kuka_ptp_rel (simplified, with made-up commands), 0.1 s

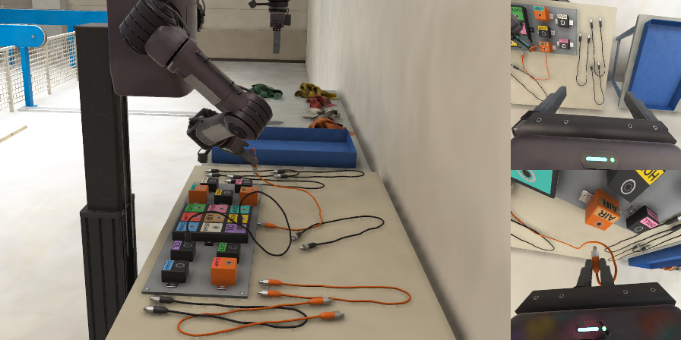R joints 50 -3 -126 100 39 -78 61, 285 193 142, 65 39 -65, -57 82 -7, 14. L joints 10 136 -19 107 -70 42 102, 343 511 454, 0 0 -100, 0 100 0, 110. Torso joints 926. Base. Camera 385 -1541 670, -5 95 -31, 100 6 2

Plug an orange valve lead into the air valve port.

R: PTP_REL {A1 -1.22, A2 -0.61, A3 -0.92, A4 -2.30, A5 0.60, A6 1.04, A7 1.02}
R: GRIP(0.3)
L: PTP_REL {A1 -0.02, A2 0.01, A3 0.07, A4 0.04, A5 -0.01, A6 -0.01, A7 0.07}
